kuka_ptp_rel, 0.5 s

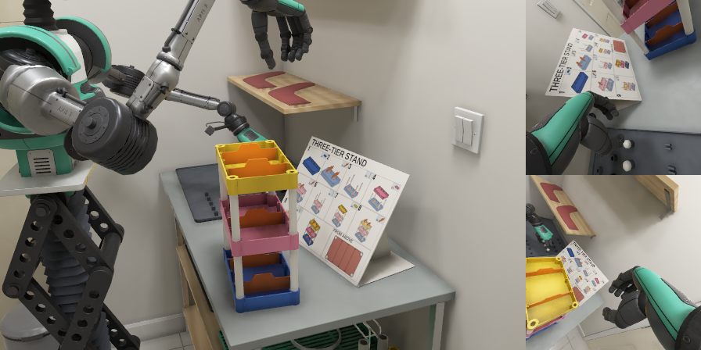R joints 65 51 -19 101 83 -96 -4, 478 -250 576, 12 10 -99, 75 64 16, 29, tips 15 25 124, 21 69 125, 4 69 125, -12 70 122, -28 72 109. L joints 31 63 -49 90 81 -40 -42, 498 321 150, 16 13 -98, -63 78 0, 35, tips 15 -22 124, 24 -72 125, 7 -72 125, -10 -40 66, -21 -40 59. Torso joints 428. Base. Camera 321 -1188 694, 12 93 -34, 99 -14 -4

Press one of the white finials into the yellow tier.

R: PTP_REL {A1 -0.04, A2 0.05, A3 0.05, A4 0.09, A5 0.04, A6 -0.01, A7 0.04}
R: GRIP(29.8)
L: PTP_REL {A1 1.70, A2 -10.94, A3 0.67, A4 -20.85, A5 3.44, A6 3.48, A7 -12.51}
L: GRIP(35.1)
